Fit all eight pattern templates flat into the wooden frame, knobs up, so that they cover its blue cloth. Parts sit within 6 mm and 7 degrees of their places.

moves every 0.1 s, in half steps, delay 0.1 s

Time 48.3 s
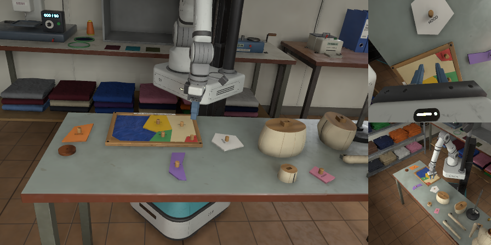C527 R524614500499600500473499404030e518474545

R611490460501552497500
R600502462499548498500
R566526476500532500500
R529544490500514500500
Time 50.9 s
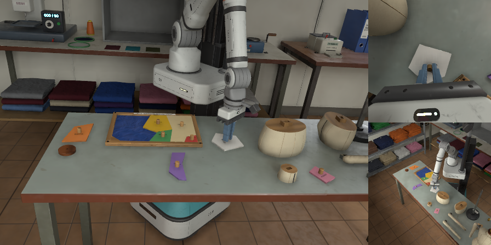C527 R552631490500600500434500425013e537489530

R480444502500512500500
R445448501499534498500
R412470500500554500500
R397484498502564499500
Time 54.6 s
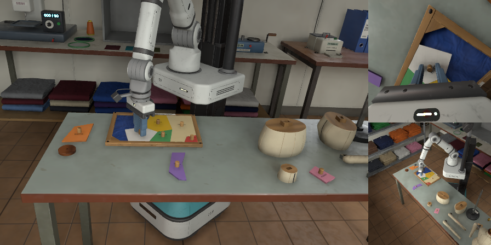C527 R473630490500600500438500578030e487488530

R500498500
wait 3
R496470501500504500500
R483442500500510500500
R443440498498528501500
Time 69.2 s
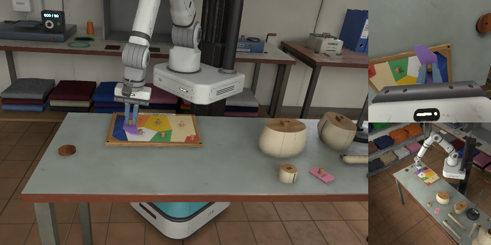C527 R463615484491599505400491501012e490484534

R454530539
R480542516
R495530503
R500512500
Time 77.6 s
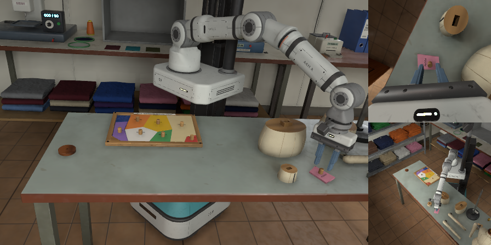C527 R621626448500600500432500573030e569535519

R500524500
R500510500
hold
hold
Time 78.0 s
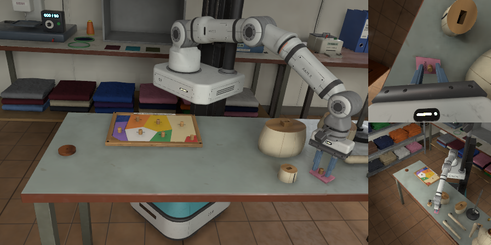C527 R621631448500600500432500573030e569538518

R500500500500500500470
hold
hold
hold
hold
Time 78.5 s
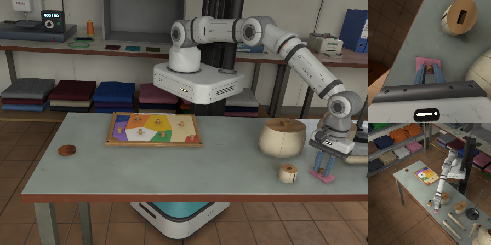C527 R621631448500600500432500573016e569538518

hold
hold
hold
R494468502500498500500
R482438505500492500500
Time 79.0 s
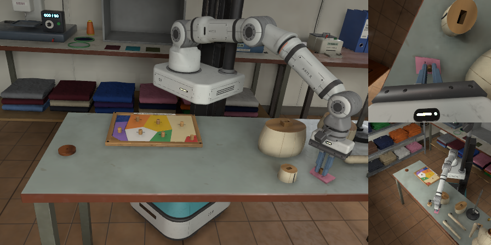C527 R621631448500600500432499573012e569538518

R446428513500476500500
R410442521502462499500
R389454526503454498500
R382464530503450501500
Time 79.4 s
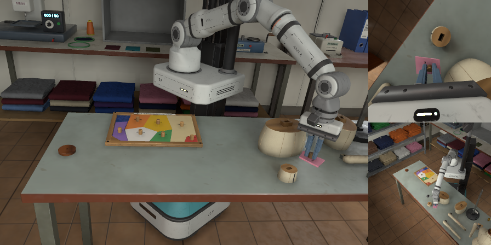C527 R607617451501600500418500558012e563519521

R381476531503448501500
R380484530503450501500
R378490528503450501500
R380494530503450501500
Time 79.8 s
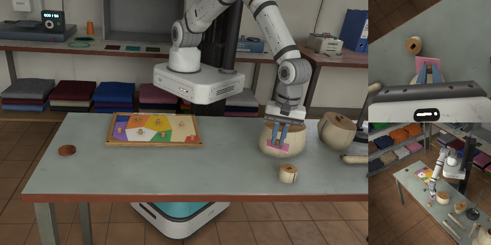C527 R581612458501600502403500523012e549501525

R380496530503450501500
R380498530502450499500
R379500533502450499500
R381500536502450499500
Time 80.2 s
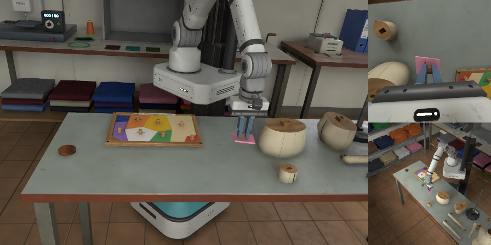C527 R555612464501600503401502486012e535490528

R384500539503450498500
R384500544503450498500
R385498548502448499500
R388498553502448499500
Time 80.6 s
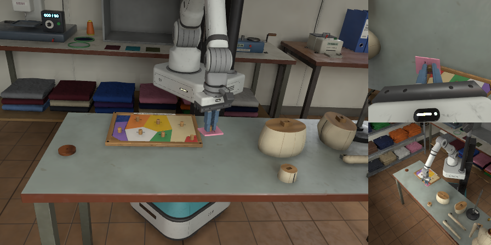C527 R529612473502600505413504451012e522484531

R392500558502450499500
R393500560502450499500
R392498562503450498500
R395500566502450496500
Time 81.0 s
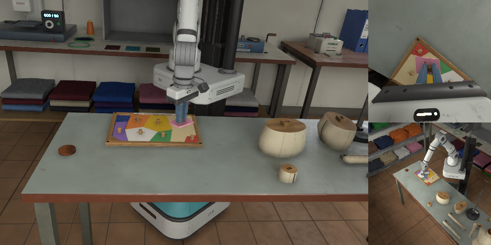C527 R506612486501600506438506422012e509478537

R396500564502450496500
R396500564501450497500
R395502566501450497500
R395506566502450496500
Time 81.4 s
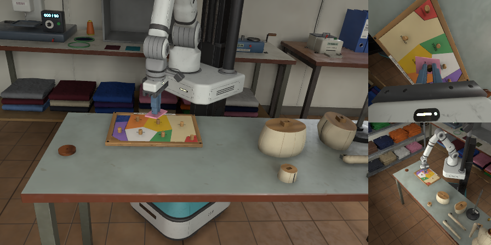C527 R480612502502600507475508404012e494474546

R395508563503450498500
R397512562502450499500
R409522555501456497500
R428532543501466497500
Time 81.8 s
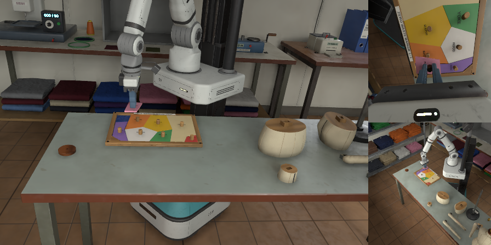C527 R461614515502600509507509401012e485474549

R457544525502478499500
R480546509
R494530502
R500510500
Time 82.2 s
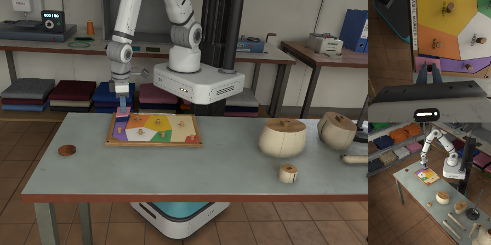C527 R453623520502599510520509402012e475479547

hold
hold
hold
hold
R499500498
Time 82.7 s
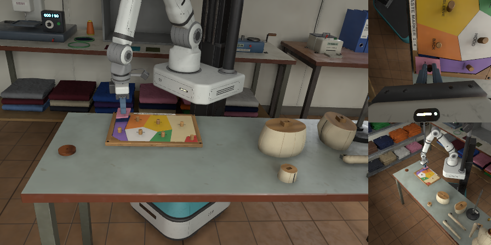C527 R453623520502600510520509402012e475480546

R499498498
hold
hold
hold
R499512503
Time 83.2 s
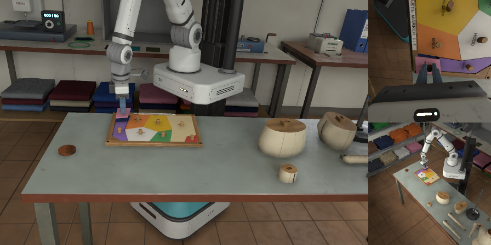C527 R453623519502600510520509402012e475480546

R499524503
R499524503
R500514500
R501506497
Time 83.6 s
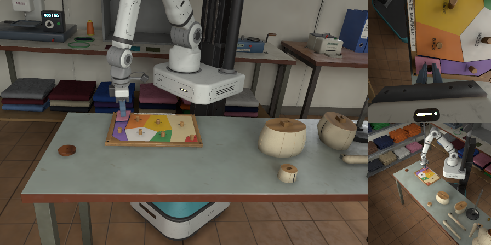C527 R452627520502599510520509402012e473483544

R498504494498498501500
R499504496493498500500
R500504500488500501500
R500506500487500502500
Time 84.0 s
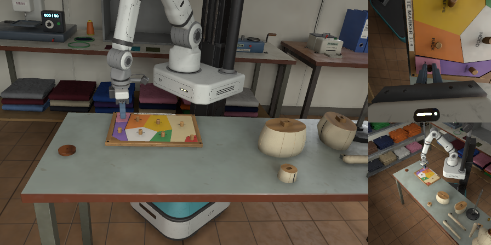C527 R452629519502600508520507402012e472483543

R501506502490500502500
hold
R500502500
hold
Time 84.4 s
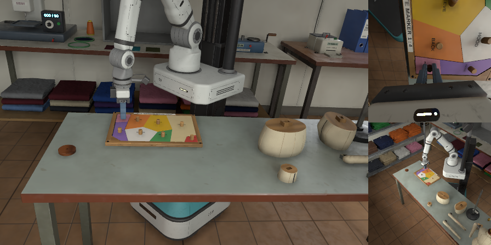C527 R452630519500600500520500402012e472483544

hold
R500502500500500500518
hold
hold
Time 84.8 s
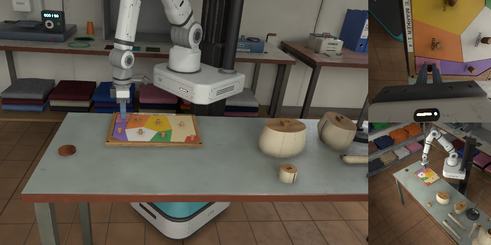C527 R452630519500600500520500402013e471483544

hold
hold
hold
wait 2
R500470500
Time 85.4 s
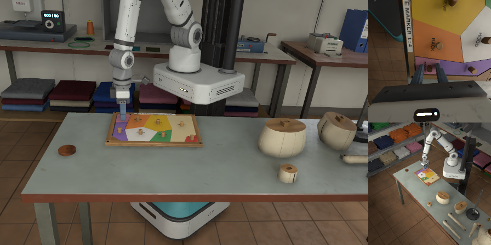C527 R452630519500600500520500402030e471483544

R500438500
R501410502
R501396502
R500390500
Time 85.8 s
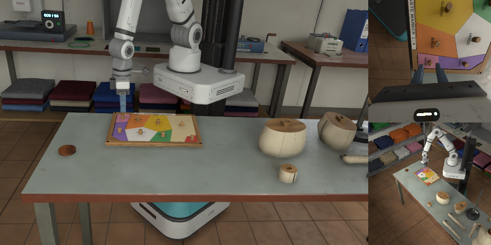C527 R452618519500600500520500402030e477476552

R500394500
R498416501
R498440501
R499470498
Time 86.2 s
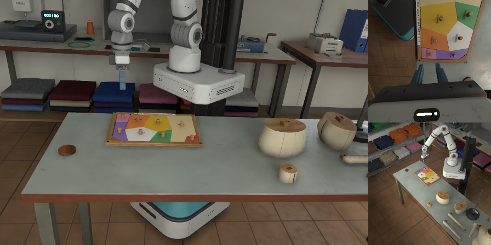C527 R452596519500600500520500402030e489466567

hold
R500500500
R500500500
hold
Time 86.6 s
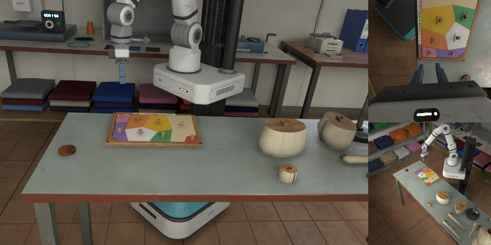C527 R452592519501600500520500402030e490465570

hold
hold
hold
hold
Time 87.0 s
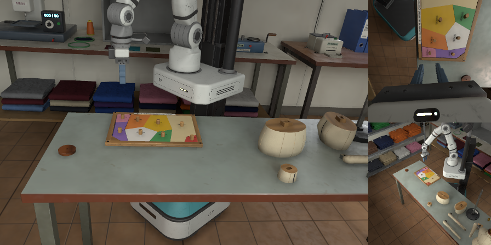C527 R452592519501600500520500402030e490465570

hold
hold
hold
hold
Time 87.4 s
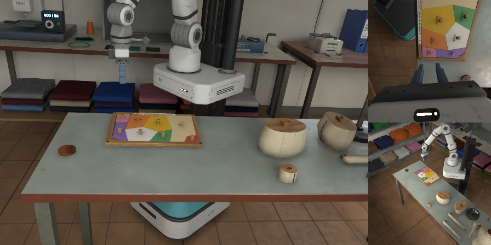C527 R452592519501600500520500402030e490465570

done
